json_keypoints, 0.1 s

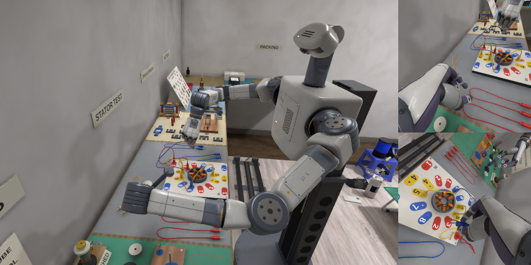R 486 -152 162, 13 -25 -96, 26 94 -21, 2, tips 16 35 124, 16 57 125, 6 45 63, -10 43 56, -22 42 51. L 612 198 157, -43 -25 -87, -50 86 0, 8, tips 15 -30 125, 15 -63 125, 6 -43 74, -10 -40 66, -22 -39 60. Base. Camera 550 777 744, -9 -87 -48, -100 9 3
{"right": {"points": [469.5, -122.2, 277.4, 482.8, -162.4, 164.6, 488.5, -141.9, 160.1], "thumb": [15.9, 34.5, 124.2], "index": [16.4, 57.2, 125.2], "middle": [6.5, 45.3, 62.8], "ring": [-10.4, 42.5, 56.2], "little": [-22.0, 41.7, 51.2]}, "left": {"points": [663.3, 228.6, 261.4, 604.7, 210.3, 157.4, 618.8, 186.2, 157.4], "thumb": [14.7, -30.3, 124.7], "index": [15.2, -62.9, 125.4], "middle": [6.5, -43.5, 74.1], "ring": [-9.8, -40.2, 66.1], "little": [-21.6, -39.2, 59.7]}, "base": [0.0, 0.0, 0.000]}

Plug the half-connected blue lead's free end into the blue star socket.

{"right": {"points": [490.2, -61.4, 273.3, 520.8, -108.8, 166.9, 530.4, -91.0, 163.7], "thumb": [17.9, 49.5, 119.2], "index": [18.4, 43.2, 119.2], "middle": [6.5, 45.3, 62.7], "ring": [-10.6, 42.8, 56.0], "little": [-21.7, 41.9, 51.3]}, "left": {"points": [663.3, 228.9, 261.2, 604.7, 210.7, 157.2, 618.9, 186.3, 157.3], "thumb": [15.4, -30.2, 124.9], "index": [15.2, -63.9, 125.7], "middle": [6.4, -43.5, 74.5], "ring": [-9.9, -40.7, 65.7], "little": [-20.9, -39.2, 59.5]}, "base": [0.0, -0.1, 0.000]}
